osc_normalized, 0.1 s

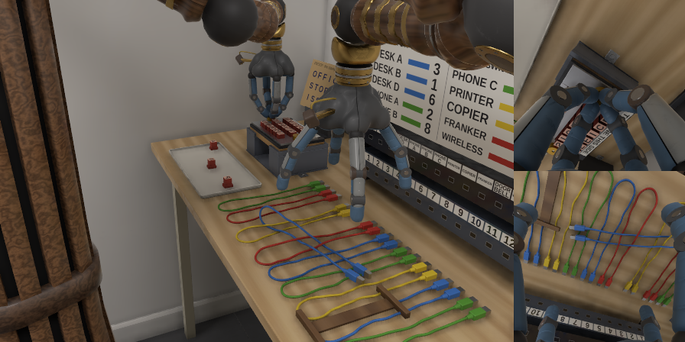R 364 -343 178, 0 0 -100, 67 74 0, 195, tips 0 -110 179, 110 0 179, 0 110 179, -110 0 179. L 682 161 124, -2 -4 -100, 49 87 -4, 6, tips 0 13 178, 14 0 179, 0 -13 179, -15 0 179. Camera -273 -792 550, 62 66 -42, 73 -69 0

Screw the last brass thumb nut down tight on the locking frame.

[0.000, 0.000, 0.000, 0.000, 0.000, 0.000, -1.00, 0.000, 0.000, 0.000, 0.000, 0.000, 0.000, 0.000, 0.000, 0.000, 0.000, 0.000, 0.000, 0.002, 0.001, 0.012, 0.009, -0.008, 0.250, 0.87, 0.000, 0.019, 0.012, 0.025, 0.000, 0.012, 0.000, -0.025, 0.012, -0.031, 0.000, 0.013]
